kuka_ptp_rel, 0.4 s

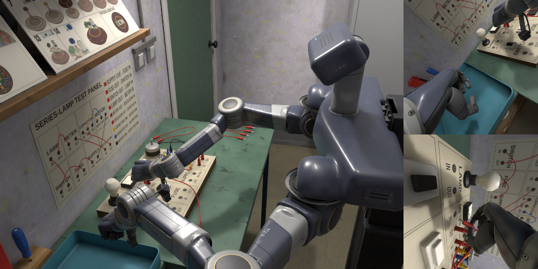R joints 7 83 -105 61 28 -72 35, 687 -115 77, 29 -72 -63, 92 38 -1, 0, tips 18 37 105, 19 57 107, 7 45 63, -10 42 56, -22 41 51. L joints 63 97 -91 91 94 -52 4, 553 264 160, 0 0 -100, -90 43 0, 10, tips 18 -29 106, 18 -65 108, 6 -43 74, -10 -41 66, -22 -39 59. Torso joints 573. Base. Camera 115 840 874, 29 -82 -50, -95 -30 -5

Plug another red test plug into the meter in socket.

R: PTP_REL {A1 -1.50, A2 -1.93, A3 -0.56, A4 -4.88, A5 -1.69, A6 3.12, A7 -0.18}
L: GRIP(9.8)
